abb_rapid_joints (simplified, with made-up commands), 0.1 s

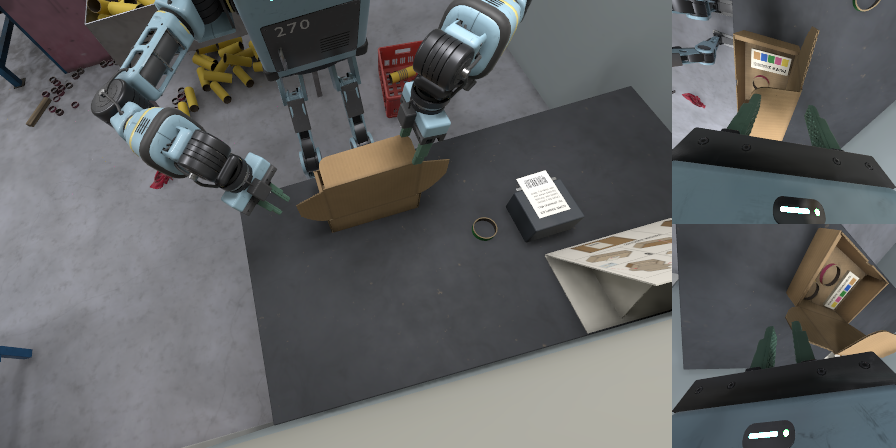R joints 103 43 -71 88 95 -83 4, 571 -191 1010, 8 38 -92, -65 72 24, 23. L joints 114 26 -76 80 95 -97 -34, 558 113 1064, -2 -17 -99, 100 1 -2, 62. Torso joints 443. Base. Camera 984 -81 1692, -43 0 -90, 25 96 -12
T_ROB_R: MoveAbsJ [102.5,42.5,-71.1,87.9,94.9,-82.7,4.5], v10, fine, tool0;
T_ROB_R: g_MoveTo 22.8;
T_ROB_L: MoveAbsJ [113.5,26.0,-75.9,80.3,95.1,-97.2,-33.6], v10, fine, tool0;
T_ROB_L: g_MoveTo 62.3;
Set_torso [443.0];
Set_base [0.0,0.0,0.0];

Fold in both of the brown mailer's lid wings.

T_ROB_R: MoveAbsJ [100.3,42.5,-67.8,85.5,99.1,-80.8,-18.2], v150, fine, tool0;
T_ROB_R: g_MoveTo 28.8;
T_ROB_L: MoveAbsJ [110.7,34.6,-72.6,82.4,98.3,-94.2,-39.6], v400, fine, tool0;
T_ROB_L: g_MoveTo 46.9;
Set_base [0.1,0.0,0.0];
